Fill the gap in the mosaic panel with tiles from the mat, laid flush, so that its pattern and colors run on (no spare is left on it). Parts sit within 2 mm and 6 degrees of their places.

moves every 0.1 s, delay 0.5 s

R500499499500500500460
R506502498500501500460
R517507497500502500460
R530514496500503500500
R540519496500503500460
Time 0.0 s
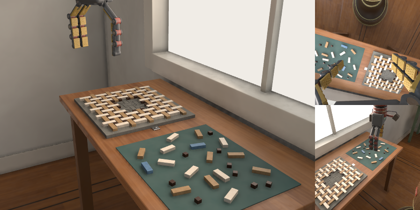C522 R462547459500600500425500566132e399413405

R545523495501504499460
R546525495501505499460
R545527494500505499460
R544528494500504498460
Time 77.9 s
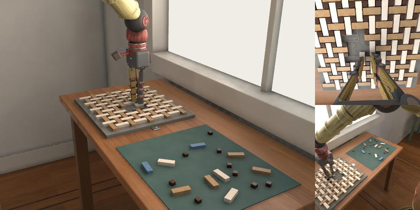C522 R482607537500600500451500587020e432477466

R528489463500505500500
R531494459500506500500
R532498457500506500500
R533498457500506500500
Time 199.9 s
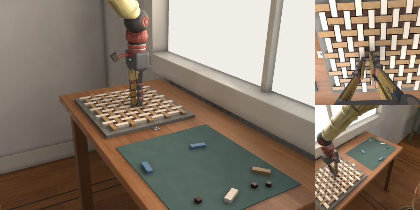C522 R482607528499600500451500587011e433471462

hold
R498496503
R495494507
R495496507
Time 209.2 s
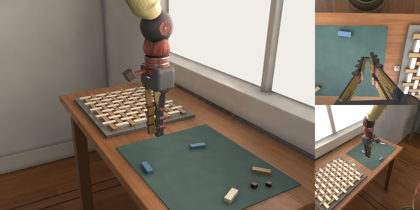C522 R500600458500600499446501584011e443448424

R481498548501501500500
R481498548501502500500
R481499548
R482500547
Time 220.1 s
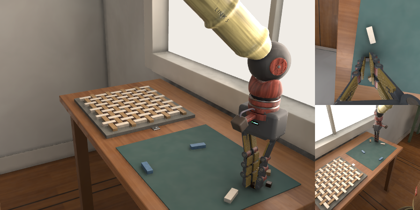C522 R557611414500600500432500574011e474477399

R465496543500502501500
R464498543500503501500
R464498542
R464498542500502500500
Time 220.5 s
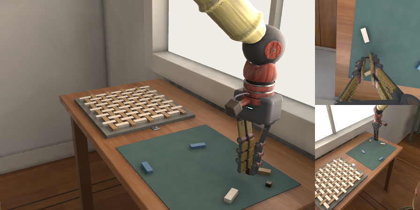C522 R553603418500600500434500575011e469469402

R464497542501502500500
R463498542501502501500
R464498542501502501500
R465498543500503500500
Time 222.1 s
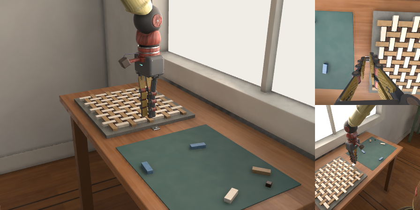C522 R492600492500600499444500583011e438455442

R482507520
R488508514501502500500
R494508506
R498505502
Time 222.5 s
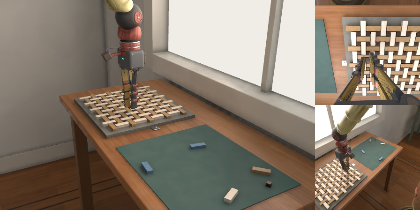C522 R478600508500600499447501585011e429456452

R500502499
hold
hold
hold
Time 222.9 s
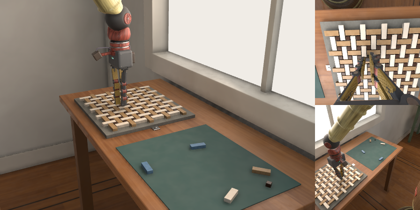C522 R468604520500600499450501587011e425460458

R500498499
hold
R501498498
hold
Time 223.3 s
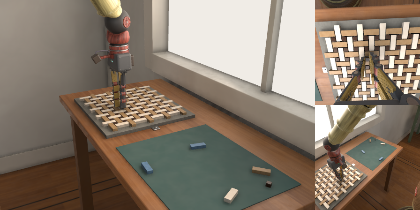C522 R467606521500600499451500587011e425462459

hold
Re504501504
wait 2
R500500498
R500502498
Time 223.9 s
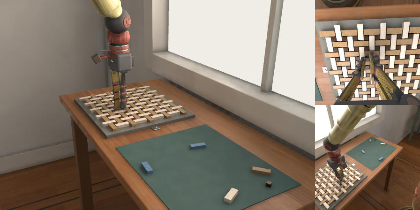C522 R468606521500600500451500587011e426462459

R500503498
R500502499501500500505
hold
R500498499500500500500
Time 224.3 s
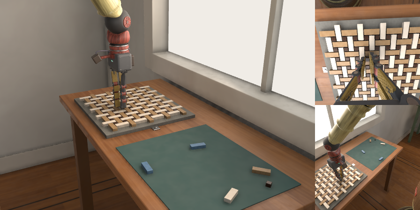C522 R468606521500600500451500587011e426461459

hold
hold
hold
R498496503
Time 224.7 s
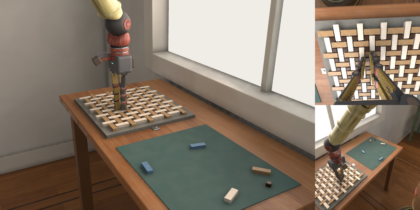C522 R468607521500600500451500587011e426462459

R495494507
R495496506
R497500502
R500502500
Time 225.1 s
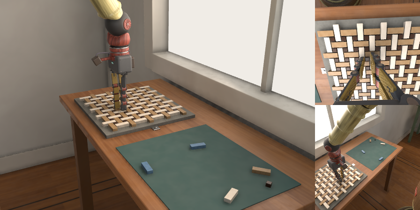C522 R468607521500600500451500587017e426462459

R501501499
R500500499
hold
hold
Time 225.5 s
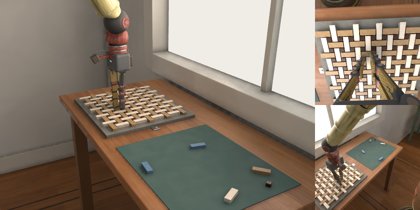C522 R466607523500600500451500587017e425462460

R500492498
R500483499500500500540
R503470502500500500540
R507461504500500500540
R512458508500500500540
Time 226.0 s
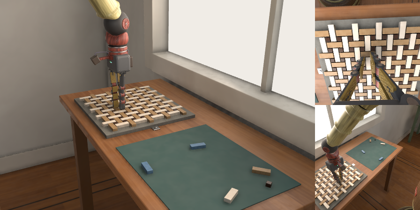C522 R466607524500600500451500587016e425463461

R515460512500500500540
R518464516500500500540
R519468517500500501540
R519471516500500500537
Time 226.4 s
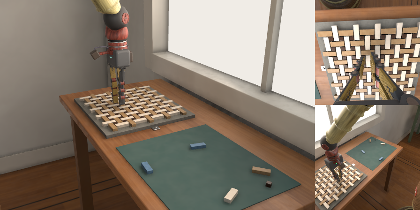C522 R466601524500600500451500587017e424459459

R517474514
R512476509
R508479505
R504486502
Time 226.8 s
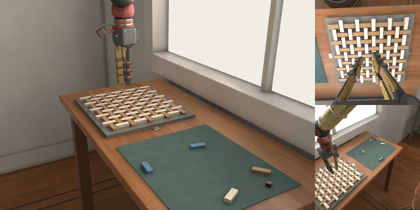C522 R472586528500600500451500587028e424455457

hold
hold
hold
hold
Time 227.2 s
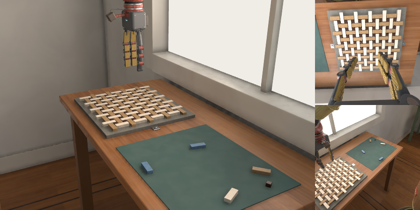C522 R480574536500600500451500587068e426456458

hold
hold
hold
hold
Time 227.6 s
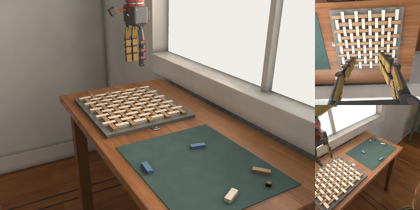C522 R481571537500600500451500587069e426455458

hold
hold
hold
hold
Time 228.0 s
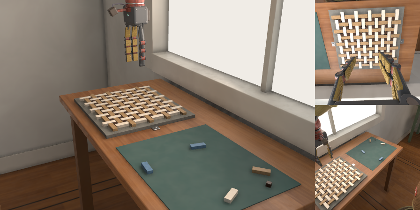C522 R481571537500600500451500587069e426455458

hold
hold
hold
hold
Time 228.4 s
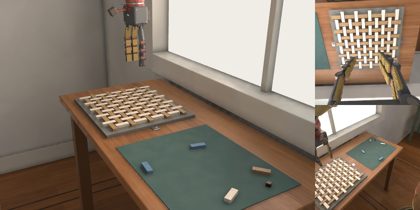C522 R481571537500600500451500587069e426455458

done
